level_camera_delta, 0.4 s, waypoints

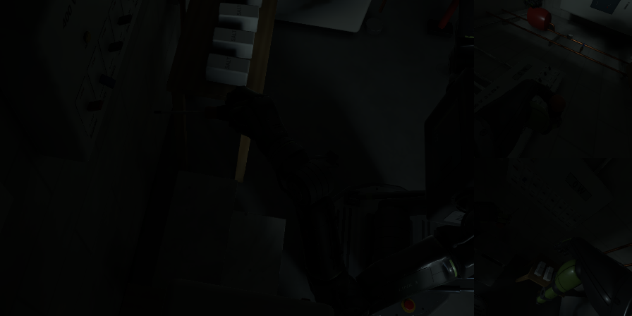R 255 631 738, 0 100 0, -99 0 16, 96, tips 15 -12 123, 21 106 124, 4 106 125, -13 107 122, -28 104 102. L 51 841 541, -65 61 45, 10 66 -74, 27, tips 13 -25 124, 23 -67 125, 6 -67 125, -10 -43 56, -22 -42 51. Camera 1931, 6 88 46, 100 -7 0

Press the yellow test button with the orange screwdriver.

R500500500500500500500 L508596534468489496486t503483496i500508499m500508497r500500500l500500500
